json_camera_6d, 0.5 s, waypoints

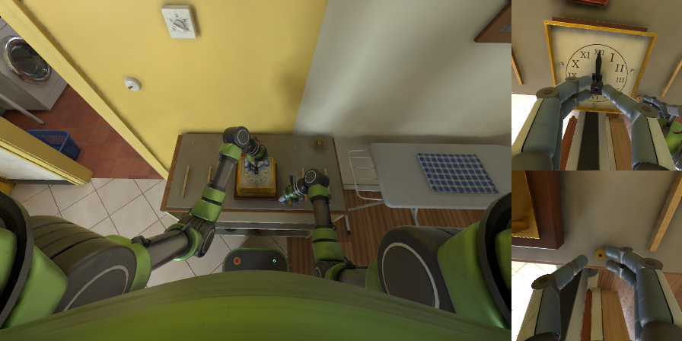R 164 150 943, 0 46 89, 98 -15 8, 25, tips 0 -22 146, 12 21 147, -12 20 146. L 3 -13 877, 0 46 89, 100 1 -1, 14, tips 0 16 145, 12 -15 147, -12 -15 147. Base. Head 0 63. Camera 953, 0 -45 -89
{"right": {"position": [0.164, 0.150, 0.943], "rotation": [-0.174, -0.876, 0.450, 0.985, -0.154, 0.081], "gripper": 0.025, "thumb": [0.000, -0.022, 0.146], "index": [0.012, 0.021, 0.147], "middle": [-0.012, 0.020, 0.146]}, "left": {"position": [0.003, -0.013, 0.877], "rotation": [0.015, -0.889, 0.457, 1.000, 0.014, -0.006], "gripper": 0.014, "thumb": [0.000, 0.016, 0.145], "index": [0.012, -0.015, 0.147], "middle": [-0.012, -0.015, 0.147]}, "base": [0.000, 0.000, 0.000], "head": [0.001, 1.099]}

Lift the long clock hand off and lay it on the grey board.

{"right": {"position": [0.140, 0.088, 0.857], "rotation": [-0.152, -0.880, 0.449, 0.988, -0.134, 0.072], "gripper": 0.025, "thumb": [0.000, -0.022, 0.146], "index": [0.012, 0.021, 0.147], "middle": [-0.012, 0.021, 0.146]}, "left": {"position": [-0.099, 0.042, 0.859], "rotation": [0.031, -0.889, 0.456, 0.999, 0.037, 0.005], "gripper": 0.000, "thumb": [0.000, 0.011, 0.144], "index": [0.012, -0.011, 0.146], "middle": [-0.012, -0.011, 0.145]}, "base": [0.000, 0.000, 0.000], "head": [0.002, 1.099]}
